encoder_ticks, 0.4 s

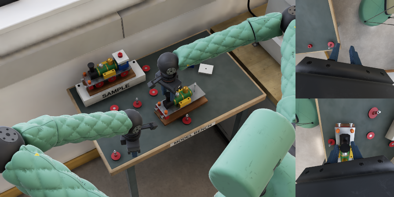R joints 96 58 -110 119 -95 75 -32, 662 -280 154, 0 0 -100, 100 6 0, 37. L joints 116 21 -130 127 93 -52 150, 555 11 171, 0 0 -100, -82 58 0, 31. Torso joints 792. Base. Camera -73 438 1552, 45 -37 -81, -67 -74 -4
3138,2707,796,3403,966,2903,1685,37,3372,2292,569,3491,3109,1452,3760,31,792,0,0,2048

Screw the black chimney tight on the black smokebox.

3130,2706,797,3400,960,2901,1112,37,3368,2289,566,3489,3103,1455,3763,31,798,0,0,2048
